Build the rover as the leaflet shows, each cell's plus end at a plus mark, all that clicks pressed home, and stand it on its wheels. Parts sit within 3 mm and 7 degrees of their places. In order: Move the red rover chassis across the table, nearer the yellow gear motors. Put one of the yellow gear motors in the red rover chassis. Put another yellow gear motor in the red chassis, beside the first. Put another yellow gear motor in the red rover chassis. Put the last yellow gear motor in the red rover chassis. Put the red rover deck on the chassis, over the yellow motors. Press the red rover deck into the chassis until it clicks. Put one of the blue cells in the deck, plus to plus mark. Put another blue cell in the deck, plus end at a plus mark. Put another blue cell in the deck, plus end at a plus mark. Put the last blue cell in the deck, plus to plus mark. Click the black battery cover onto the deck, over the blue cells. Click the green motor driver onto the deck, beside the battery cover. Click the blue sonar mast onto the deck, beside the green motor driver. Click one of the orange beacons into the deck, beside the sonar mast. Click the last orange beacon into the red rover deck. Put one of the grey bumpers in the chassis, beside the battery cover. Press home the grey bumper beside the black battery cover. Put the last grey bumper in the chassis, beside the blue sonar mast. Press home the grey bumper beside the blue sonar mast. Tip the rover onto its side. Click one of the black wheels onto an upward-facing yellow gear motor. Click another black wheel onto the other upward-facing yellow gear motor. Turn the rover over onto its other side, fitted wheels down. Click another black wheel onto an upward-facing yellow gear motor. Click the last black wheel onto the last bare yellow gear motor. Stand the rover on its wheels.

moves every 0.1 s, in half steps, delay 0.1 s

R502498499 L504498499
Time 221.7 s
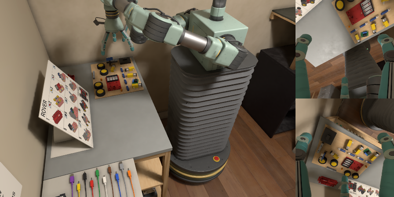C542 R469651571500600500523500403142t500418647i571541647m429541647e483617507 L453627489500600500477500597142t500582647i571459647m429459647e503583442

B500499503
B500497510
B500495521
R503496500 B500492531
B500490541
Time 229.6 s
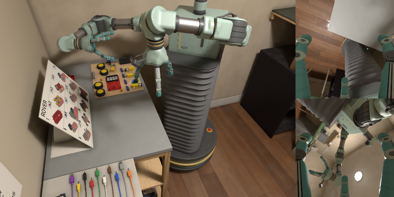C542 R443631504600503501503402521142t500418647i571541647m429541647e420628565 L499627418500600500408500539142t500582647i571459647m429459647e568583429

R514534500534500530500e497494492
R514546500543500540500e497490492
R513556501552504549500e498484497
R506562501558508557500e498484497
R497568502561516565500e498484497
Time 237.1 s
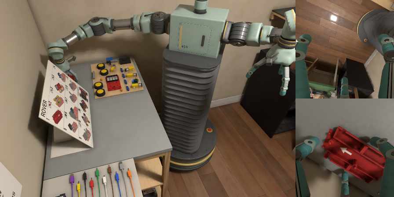C542 R359702527494598520526521406116t500434646i557533647m443533647e419627555 L615630419500600500408500539142t500582647i571459647m429459647e676597443

hold
Rt500507501i497498500m503498500
Rt500508500i491494500m509494500
Rt500506500
Rt500501500i496498500m503498500
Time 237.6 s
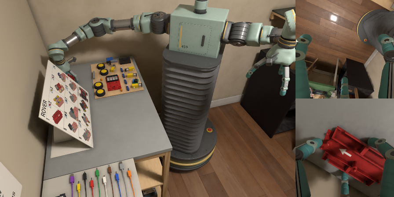C542 R359703527494598520526521406102t500441647i551529647m449529647e419628554 L615630419500600500408500539142t500582647i571459647m429459647e676597443

Ri501501500m498502500
Rt500501500
Rt500503500
Rt500502500
Rt500503500i495497500m505497500
Rt500506500i490495500m510494500
Rt500508500i487493500m513493500
hold
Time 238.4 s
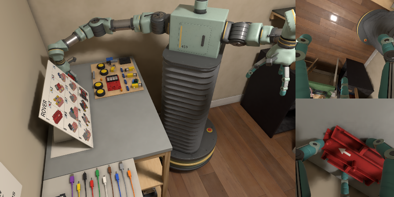C542 R359703527494598520526521406096t500446647i550527647m449528647e419628554 L615630419500600500408500539142t500582647i571459647m429459647e676597443

hold
Ri488496500
hold
Rt500499500i492498500m507499500
Rt500497500i494499500m505501500
Rt500496500i496500500m503502500
Rt500496500i497501500m502502500
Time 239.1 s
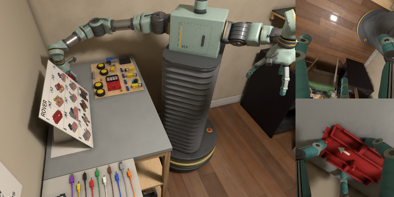C542 R359703527494598520526521406095t500448647i550526647m449526647e419628554 L615630419500600500408500539142t500582647i571459647m429459647e676597443

Rt500498500i495500500m504500500
Rt500503500i490497500m509497500
R501494502t500506500i488495500m512495500
R501478502
R503458500
R504432502t500501500i490497500m509499500
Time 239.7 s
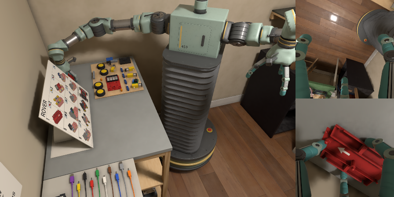C542 R359702527494598520527521406093t500449647i550526647m450525647e419627555 L615630419500600500408500539142t500582647i571459647m429459647e676597443

R504414502t500498500i493499500m506501500
R504400502t500496500i495500500m504502500
R503394500t500495500i496501500m503503500
R503392500t500496500i497501500m502502500
R503392500t500501500i494499500m506499500
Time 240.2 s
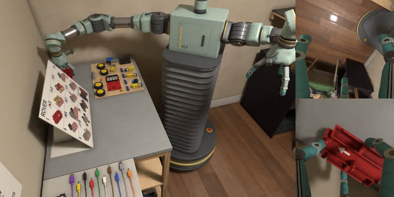C542 R359685527494598520527521406097t500446647i550527647m449528647e419622558 L615630419500600500408500539142t500582647i571459647m429459647e676597443

R504392502t500505500i489496500m511495500e500462490
R504392502t500506500i488495500m512495500
R504392502
R503392500
R503392500t500498500i492499500m508499500e503448476
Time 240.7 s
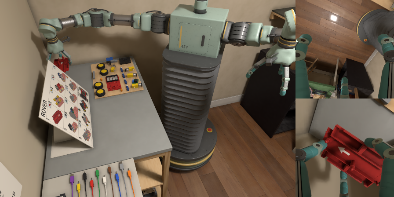C542 R359667527494598520527521406092t500450647i550525647m450526647e419616558 L615630419500600500408500539142t500582647i571459647m429459647e676597443

R503392500t500496500i494500500m505501500e501440470
R504390499t500495500i496501500m503502500e505432469
R504390502t500496500i497502500m502502500e508426467
R506390501t500499500i496501500m504500500e509422461
R507392500t500504500i491497500m510497500e515420460
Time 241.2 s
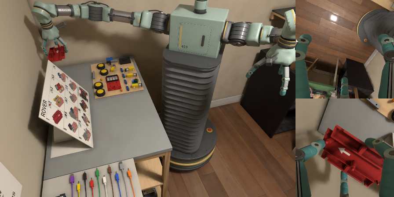C542 R359644527494598520527521406098t500445647i550527647m448528647e420602552 L615630419500600500408500539142t500582647i571459647m429459647e676597443

R522396489500494500500t500506500i489495500m512495500
R540406477500484500500
R570430457498470497500
R596456439497458495500t500498500i492499500m508499500
R614478426497450495500t500496500i494500500m505501500
